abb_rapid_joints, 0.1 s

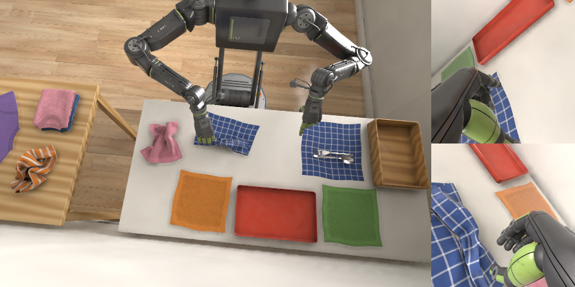R joints 90 46 -96 108 61 -56 47, 515 -129 92, -1 0 -100, 91 42 -1, 30, tips 15 24 124, 21 70 125, 4 69 125, -12 70 122, -28 72 109. L joints 36 64 -27 131 52 -88 48, 427 283 131, 0 1 -100, -100 0 0, 70, tips 15 12 123, 16 -104 124, 6 -43 75, -10 -40 68, -21 -39 61. Torso joints 369. Base. Camera 869 -60 1125, -29 -3 -96, -10 99 0
T_ROB_R: MoveAbsJ [89.5,46.2,-96.5,108.4,61.5,-56.0,46.9], vmax, fine, tool0;
T_ROB_R: g_MoveTo 30.4;
T_ROB_R: Set_thumb [14.9,24.0,124.2];
T_ROB_R: Set_index [20.9,69.7,125.3];
T_ROB_R: Set_middle [3.8,69.1,125.4];
T_ROB_R: Set_ring [-12.4,69.9,121.5];
T_ROB_R: Set_little [-28.0,71.9,109.3];
T_ROB_L: MoveAbsJ [36.4,64.5,-27.4,131.1,52.3,-88.1,47.7], vmax, fine, tool0;
T_ROB_L: g_MoveTo 70.5;
T_ROB_L: Set_thumb [15.2,11.9,123.1];
T_ROB_L: Set_index [15.7,-103.7,124.4];
T_ROB_L: Set_middle [5.9,-43.3,74.6];
T_ROB_L: Set_ring [-10.0,-39.6,67.6];
T_ROB_L: Set_little [-21.4,-38.9,61.2];
Set_torso [368.5];
Set_base [0.0,0.0,0.0];

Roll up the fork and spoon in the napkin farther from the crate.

T_ROB_R: g_MoveTo 38.7;
T_ROB_R: Set_thumb [14.9,13.0,126.2];
T_ROB_R: Set_index [20.0,82.7,127.3];
T_ROB_R: Set_middle [4.8,57.1,116.4];
T_ROB_R: Set_ring [-12.4,62.9,118.5];
T_ROB_R: Set_little [-27.0,68.9,108.3];
T_ROB_L: g_MoveTo 70.7;
T_ROB_L: Set_thumb [15.4,11.8,123.1];
T_ROB_L: Set_index [15.5,-105.8,124.1];
T_ROB_L: Set_middle [5.9,-43.3,74.4];
T_ROB_L: Set_ring [-10.0,-40.6,66.6];
T_ROB_L: Set_little [-21.3,-38.9,59.6];
Set_base [-0.1,0.0,0.0];
